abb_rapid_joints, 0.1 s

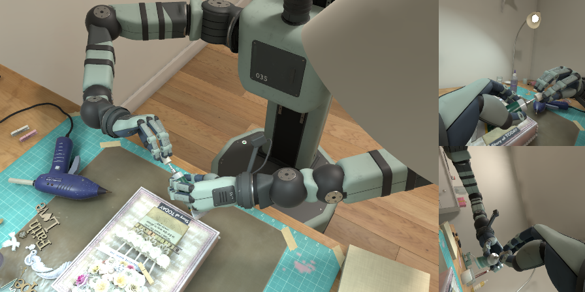R joints 103 51 64 98 -37 -37 -97, 514 -49 149, 32 87 -38, -28 47 84, 7, tips 12 28 105, 18 46 106, 3 50 105, -10 42 102. L joints 112 48 66 107 -3 -4 -22, 540 6 128, -6 -89 -45, -91 23 -34, 19, tips 13 -21 105, 19 -53 106, 5 -53 105, -9 -36 47. Torso joints 465. Camera 830 290 722, -53 -35 -77, -54 84 -1
T_ROB_R: MoveAbsJ [103.1,51.0,63.6,97.6,-36.7,-36.5,-96.9], vmax, fine, tool0;
T_ROB_R: g_MoveTo 7.0;
T_ROB_R: Set_thumb [12.3,28.1,104.8];
T_ROB_R: Set_index [17.5,46.0,105.6];
T_ROB_R: Set_middle [3.1,49.5,105.3];
T_ROB_R: Set_ring [-10.4,42.4,102.4];
T_ROB_L: MoveAbsJ [111.6,47.8,66.3,107.4,-3.0,-3.5,-22.3], vmax, fine, tool0;
T_ROB_L: g_MoveTo 19.0;
T_ROB_L: Set_thumb [13.2,-21.4,104.6];
T_ROB_L: Set_index [19.1,-53.1,105.6];
T_ROB_L: Set_middle [5.0,-52.9,105.4];
T_ROB_L: Set_ring [-8.7,-36.0,47.3];
Set_torso [465.1];

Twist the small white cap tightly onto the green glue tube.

T_ROB_R: MoveAbsJ [102.9,50.6,63.5,97.5,-36.8,-36.1,-97.1], vmax, fine, tool0;
T_ROB_R: g_MoveTo 0.0;
T_ROB_R: Set_thumb [14.1,36.4,102.4];
T_ROB_R: Set_index [17.2,38.7,103.1];
T_ROB_R: Set_middle [3.4,48.8,104.3];
T_ROB_R: Set_ring [-10.4,42.9,102.4];
T_ROB_L: MoveAbsJ [111.6,47.9,66.3,107.5,-2.9,-3.4,-22.3], vmax, fine, tool0;
T_ROB_L: g_MoveTo 4.2;
T_ROB_L: Set_thumb [13.6,-30.4,102.4];
T_ROB_L: Set_index [18.9,-47.7,104.1];
T_ROB_L: Set_middle [4.7,-49.0,103.4];
T_ROB_L: Set_ring [-8.7,-36.0,47.2];
